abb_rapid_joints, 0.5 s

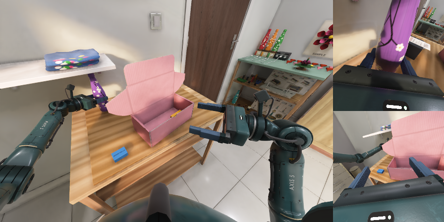R joints 6 17 12 142 -95 75 -25, 363 -113 228, 43 90 -7, 90 -44 -1, 110. L joints 45 37 -19 55 -77 43 -67, 712 360 98, 84 -50 -21, -51 -86 -1, 63. Torso joints 252. Base. Head -3 39. Camera 115 -4 452, 78 -4 -63, -5 -100 0
T_ROB_R: MoveAbsJ [6.4,17.0,12.3,141.6,-94.9,75.2,-25.3], vmax, fine, tool0;
T_ROB_R: g_MoveTo 110.0;
T_ROB_L: MoveAbsJ [45.3,36.8,-18.6,54.7,-76.5,42.8,-67.0], vmax, fine, tool0;
T_ROB_L: g_MoveTo 63.3;
Set_torso [252.1];
Set_base [0.0,0.0,0.0];
Set_head [-2.8,38.7];

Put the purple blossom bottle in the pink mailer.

T_ROB_R: MoveAbsJ [6.4,17.0,12.3,141.7,-94.9,75.2,-25.4], vmax, fine, tool0;
T_ROB_L: MoveAbsJ [36.1,43.9,-18.9,72.4,-77.7,39.0,-56.3], vmax, fine, tool0;
T_ROB_L: g_MoveTo 60.4;
Set_base [0.0,-0.1,0.0];
